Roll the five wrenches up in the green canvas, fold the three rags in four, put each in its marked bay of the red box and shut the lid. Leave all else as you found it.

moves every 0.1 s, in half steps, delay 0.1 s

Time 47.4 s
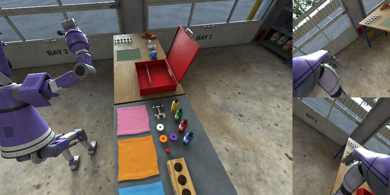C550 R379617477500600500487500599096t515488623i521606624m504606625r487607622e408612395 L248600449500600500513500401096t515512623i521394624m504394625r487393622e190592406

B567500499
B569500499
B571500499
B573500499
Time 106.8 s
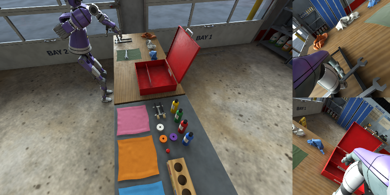C550 R425617532500600500599500512096t515488623i521606624m504606625r487607622e337595500 L397708714500600500401500487006t516466624i521443625m504447625r487450621e320620748

L515466458
L518464449
L516470446
L524480432500502500500
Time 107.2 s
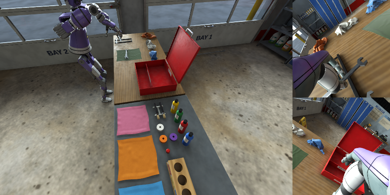C550 R425617532500600500599500512096t515488623i521606624m504606625r487607622e337595500 L401700705500600500401500487006t516466624i521443625m504447625r487450621e324619747

L530492414502504499500t499481493m501506497
L532498406502506499500e588520468
L532500406502506499500
L535498407502506499500
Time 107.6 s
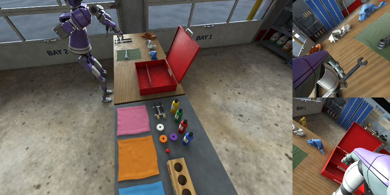C550 R425617532500600500599500512096t515488623i521606624m504606625r487607622e337595500 L407699686500600501400500491006t516466624i521443625m504447625r487450621e339623743

L532498406501506502500
L532500406501506502500e580516440
L534498405502504499500e578514432
L532498406502504499500e570514430
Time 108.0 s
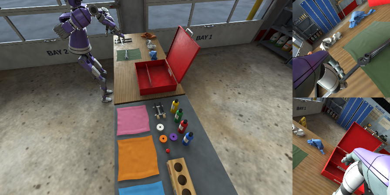C550 R425617532500600500599500512096t515488623i521606624m504606625r487607622e337595500 L415698666500600502400500495006t516466624i521443625m504447625r487450621e358627731

L533498403500506500500e565514426
L533498408502506499500e557512424
L532498406502506499500e554512419
L532498406502506499500e546510418
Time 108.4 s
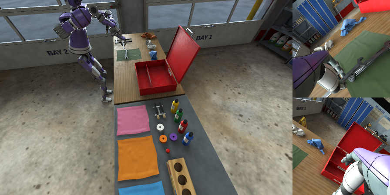C550 R425617532500600500599500512096t515488623i521606624m504606625r487607622e337595500 L422698645500600503400500499006t516466624i521443625m504447625r487450621e372630715

L531500411500506500500e539508421
L522504433
L513512455
R498500501 L511516468t498482493i499511495m500505498
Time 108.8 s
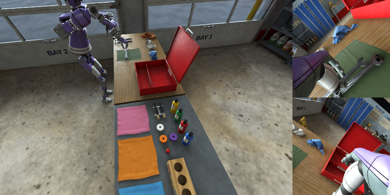C550 R425617532500600500599500512096t515488623i521606624m504606625r487607622e337595500 L428699628499600504400499502006t516466624i521443625m504447625r487450621e381632698

L511516468
L511514468
L509514469
L505508481
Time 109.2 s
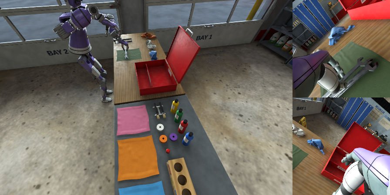C550 R425617532500600500599500512096t515488623i521606624m504606625r487607622e337596500 L431703621499600503400499502006t515466624i520444625m504446625r487450621e383635691

L501502495
hold
hold
L500506500502504499500
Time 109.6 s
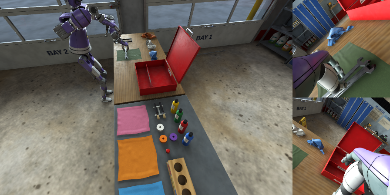C550 R425617532500600500599500512096t515488623i521606624m504606625r487607622e337596500 L431704619500600503400500502006t515466624i520444625m504446625r487450621e383636688

L500514500502508499500
L500518500500510500500
L498516501500508500500e499500503
L498510501
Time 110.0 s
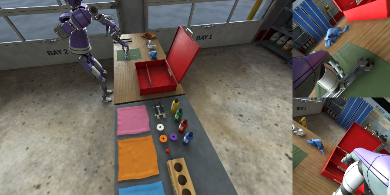C550 R425617532500600500599500512096t515488623i521606624m504606625r487607622e337596500 L431706619500600504400500507006t515466624i520444625m504446625r487450621e382637688

L500502500500502500500
hold
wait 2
L500500500
L500502500
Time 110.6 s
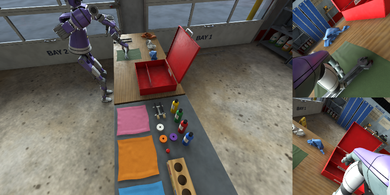C550 R425617532500600500599500512096t515488623i521606624m504606625r487607622e337596500 L431707619500600504400500509006t515466624i520444625m504446625r487450621e382637688

L499504498
L499504498
L500504500
L500504500
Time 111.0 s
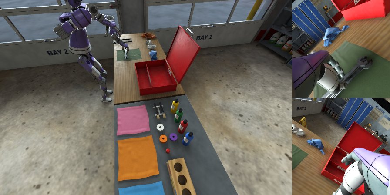C550 R425617532500600500599500512096t515488623i521606624m504606625r487607622e337596500 L431708619500600504400500509006t515466624i520444625m504446625r487450621e382638688

L500504500
hold
L500502500
L500504500
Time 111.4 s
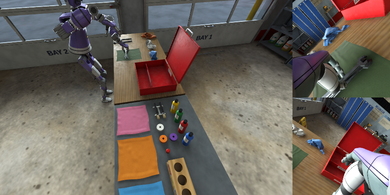C550 R425617532500600500599500512096t515488623i521606624m504606625r487607622e337596500 L431709619500600504400500509006t515466624i520444625m504446625r487450621e382638688

L500504500
L500504500
hold
L500504500
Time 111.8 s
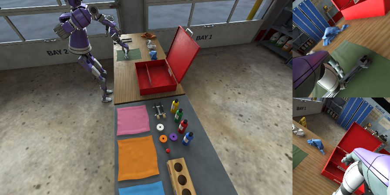C550 R425617532500600500599500512096t515488623i521606624m504606625r487607622e337596500 L431710619500600504400500509006t515466624i520444625m504446625r487450621e382639688

hold
hold
L500500500
hold
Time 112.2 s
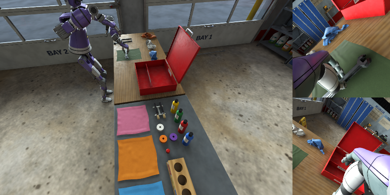C550 R425617532500600500599500512096t515488623i521606624m504606625r487607622e337595500 L431710619500600504400500509006t515466624i520444625m504446625r487449621e382639688

hold
hold
hold
hold
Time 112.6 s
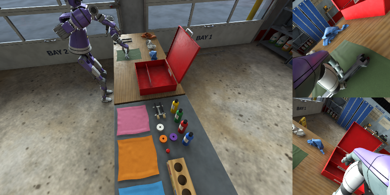C550 R425617532500600500599500512096t515488623i521606624m504606625r487607622e337596500 L431710619500600504400500509006t515466624i520444625m504446625r487449621e382639688

L499500498t499486495i500508497m500504498r501503499
Lt499495499i500503499m500501499r500501500
Lt500501500i500499500m500499500r500499500
Li500498500m500499500r500499499
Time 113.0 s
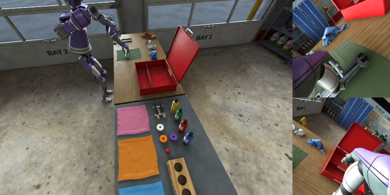C550 R425617532500600500599500512096t515488623i521606624m504606625r487607622e337596500 L431710619500600504400500509007t515467624i521444625m504446625r487449622e382639688

Lt500501499i500498500m500498500r500498499
Li500498500m500498500r500498500
Lt500502500i500498500m500498500r500497500
Li500497501m500493500r500492500
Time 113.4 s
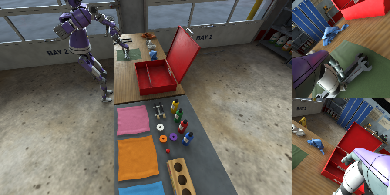C550 R425617532500600500599500512096t515488623i521606624m504606625r487607622e337596500 L431710619500600504400500509011t515469624i521441625m504444625r487447621e382639688

Lt500501501i500497501r500490500
hold
Lt500501500i500497500m500497500r501495501
Lt500502500i500496500m500497500r501497501
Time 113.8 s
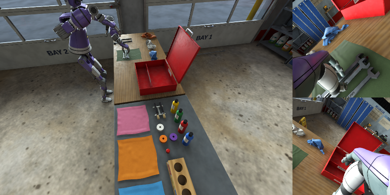C550 R425617532500600500599500512096t515488623i521606624m504606625r487607622e337596500 L431710619500600504400500509018t515470624i521438626m504437625r487437621e382639688

hold
Lr500499500
Lt500502500i500498500m500498500r500498500
Li500498500m500498500r500497500
hold
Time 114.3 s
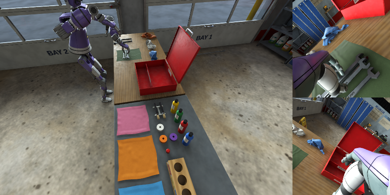C550 R425617532500600500599500512096t515488623i521606624m504606625r487607622e337596500 L431710619500600504400500509024t514473624i521434626m504433625r488433622e382639688

Lt501501500
L498498501t501502500i500499500m500499500
L498488501
L499476503i500498500m500498500r500499500
L499470503t500501500i500499500
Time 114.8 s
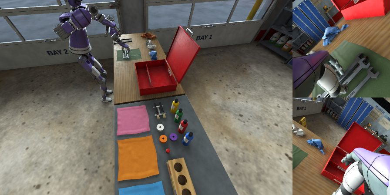C550 R425617532500600500599500512096t515488623i521606624m504606625r487607622e337596500 L431709619500600504400500509028t515475624i521432626m504432625r488431622e382638688

L499470505500498500500
L492472526497488499500
L487472548496476500500
L485474560496472500500e490488546
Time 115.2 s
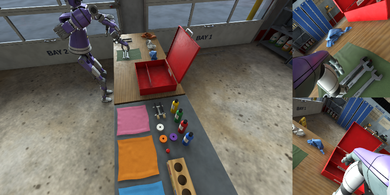C550 R425617532500600500599500512096t515488623i521606624m504606625r487607622e337596500 L430703622501600503400500505030t515475624i521431626m504430626r488431622e382636692

L487476557496474500500
L492486533498484501500
L496496509
L500500500
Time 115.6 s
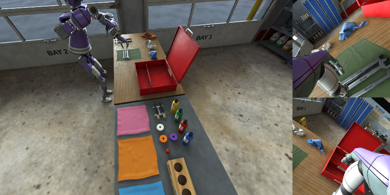C550 R425617532500600500599500512096t515488623i521606624m504606625r487607622e337596500 L427698632500600500401500487030t515476624i521431626m504430626r488431622e380634700

L500500500
L496500505
L481500535
L464502564
